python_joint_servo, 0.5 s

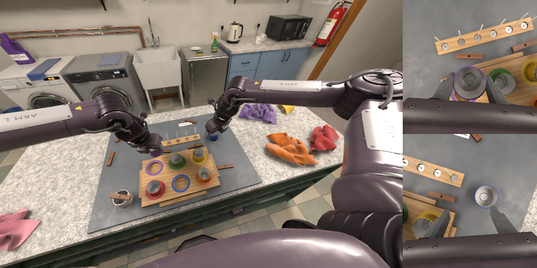R joints 106 47 -114 100 -59 0 -60, 565 -198 106, 29 13 -95, 39 -92 -1, 76. L joints 106 33 -110 106 -63 -6 -38, 531 81 120, 32 -13 -94, -34 -94 1, 55. Torso joints 748. Base. Camera 133 -22 598, 65 -18 -74, -26 -96 0
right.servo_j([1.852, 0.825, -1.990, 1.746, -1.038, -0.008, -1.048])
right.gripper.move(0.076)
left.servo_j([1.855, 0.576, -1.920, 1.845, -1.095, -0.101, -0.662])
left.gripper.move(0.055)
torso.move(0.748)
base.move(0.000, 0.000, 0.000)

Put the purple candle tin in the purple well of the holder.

right.servo_j([1.793, 0.688, -2.029, 1.472, -1.036, 0.073, -1.043])
left.servo_j([1.790, 0.685, -1.978, 1.995, -1.038, -0.229, -0.658])
left.gripper.move(0.045)
torso.move(0.749)
